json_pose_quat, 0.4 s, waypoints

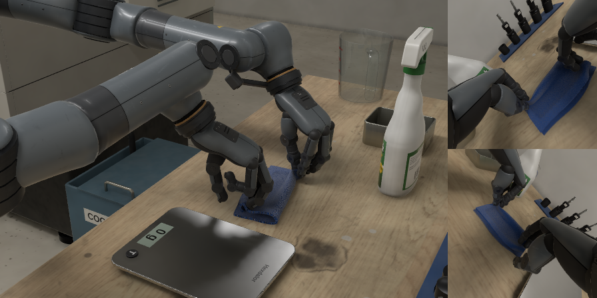R 534 -259 33, 0 0 -100, 91 -41 0, 31, tips 17 23 123, 26 71 124, 6 71 125, -13 40 67. L 667 -189 30, -3 2 -100, -57 82 3, 0, tips 16 -38 124, 24 -54 126, 6 -55 125, -13 -48 121. Camera 323 -1056 536, 21 87 -45, 97 -24 -1
{"right": {"position": [0.534, -0.259, 0.033], "rotation": [0.002, 0.839, 0.544, 0.000], "gripper": 0.031, "thumb": [0.017, 0.023, 0.123], "index": [0.026, 0.071, 0.124], "middle": [0.006, 0.071, 0.125], "ring": [-0.013, 0.040, 0.067]}, "left": {"position": [0.667, -0.189, 0.030], "rotation": [0.012, 0.299, -0.954, -0.012], "gripper": 0.000, "thumb": [0.016, -0.038, 0.124], "index": [0.024, -0.054, 0.126], "middle": [0.006, -0.055, 0.125], "ring": [-0.013, -0.048, 0.121]}}

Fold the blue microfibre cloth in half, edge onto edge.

{"right": {"position": [0.527, -0.260, 0.075], "gripper": 0.042, "thumb": [0.017, 0.018, 0.123], "index": [0.026, 0.076, 0.124], "middle": [0.006, 0.076, 0.125], "ring": [-0.013, 0.040, 0.066]}, "left": {"position": [0.668, -0.189, 0.030], "thumb": [0.023, -0.078, 0.102], "index": [0.022, -0.027, 0.112], "middle": [0.006, -0.042, 0.119], "ring": [-0.012, -0.048, 0.121]}}
